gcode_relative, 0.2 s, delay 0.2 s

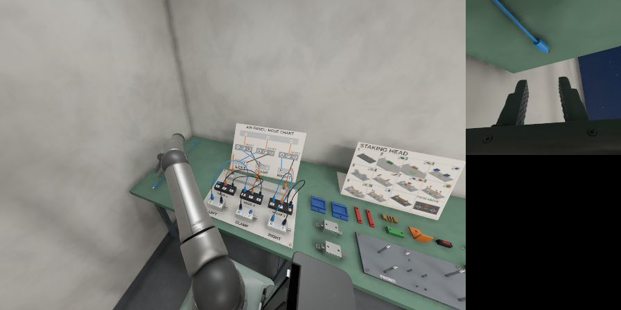R 616 -337 84, 27 69 -67, -93 37 1, 34. Base. Head -67 39. Camera -33 71 729, 31 -71 -63, -92 -40 0

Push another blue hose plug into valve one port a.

G91 G1 X0.4 Y0.3 Z-0.5
